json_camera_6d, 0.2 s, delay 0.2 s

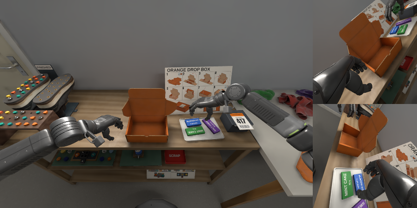R 230 66 646, -1 73 69, -88 -34 35, 60, tips 15 10 124, 21 84 125, 4 85 126, -13 85 121, -27 87 109. L -190 134 568, 14 63 76, -43 73 -53, 45, tips 15 -17 124, 21 -77 126, 4 -77 126, -12 -78 122, -28 -80 109. Base. Head 0 42. Camera 1408, 0 -72 -69
{"right": {"position": [0.230, 0.066, 0.646], "rotation": [-0.484, 0.599, -0.638, -0.875, -0.336, 0.349], "gripper": 0.060, "thumb": [0.015, 0.010, 0.124], "index": [0.021, 0.084, 0.125], "middle": [0.004, 0.085, 0.126], "ring": [-0.013, 0.085, 0.121], "little": [-0.027, 0.087, 0.109]}, "left": {"position": [-0.190, 0.134, 0.568], "rotation": [0.892, 0.256, -0.372, -0.430, 0.733, -0.527], "gripper": 0.045, "thumb": [0.015, -0.017, 0.124], "index": [0.021, -0.077, 0.126], "middle": [0.004, -0.077, 0.126], "ring": [-0.012, -0.078, 0.122], "little": [-0.028, -0.080, 0.109]}, "base": [0.000, 0.000, 0.000], "head": [0.002, 0.731]}

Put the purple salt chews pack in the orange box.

{"right": {"position": [0.251, 0.072, 0.653], "rotation": [-0.309, 0.658, -0.687, -0.951, -0.217, 0.219], "gripper": 0.044, "thumb": [0.015, 0.019, 0.124], "index": [0.021, 0.080, 0.125], "middle": [0.004, 0.082, 0.125], "ring": [-0.013, 0.082, 0.121], "little": [-0.027, 0.084, 0.109]}, "left": {"position": [-0.191, 0.135, 0.568], "rotation": [0.892, 0.256, -0.372, -0.430, 0.734, -0.526], "gripper": 0.045, "thumb": [0.015, -0.016, 0.124], "index": [0.021, -0.077, 0.126], "middle": [0.004, -0.077, 0.126], "ring": [-0.012, -0.078, 0.122], "little": [-0.028, -0.080, 0.109]}, "base": [0.000, 0.000, 0.000], "head": [0.002, 0.731]}
